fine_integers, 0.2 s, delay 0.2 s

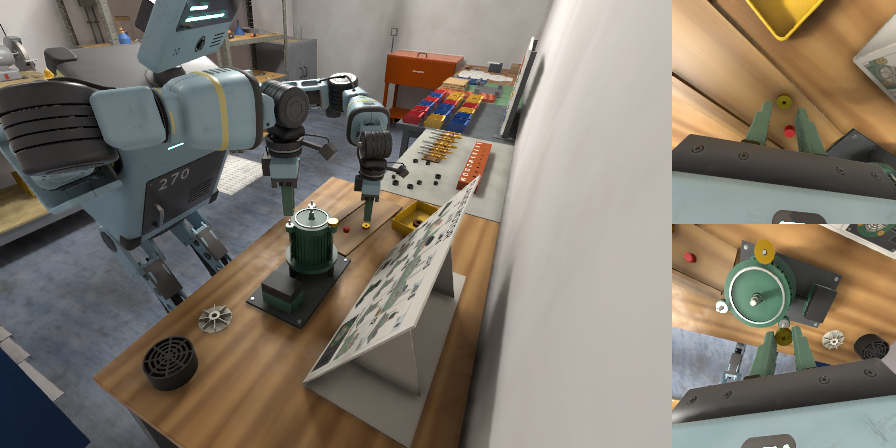R 474 -52 210, 1 0 -100, 51 -86 0, 22. L 550 222 62, 0 -1 -100, 37 -93 1, 32. Base. Camera 821 -518 579, -37 73 -58, 88 47 4
47373,-5166,20997,-30320,-8220,-121,2160,55012,22188,6154,30760,5832,15,3180,0,0,0

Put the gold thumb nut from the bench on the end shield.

47310,-5247,19797,-30303,-8187,-132,1575,54948,22073,4461,30734,5966,16,3180,4,17,5
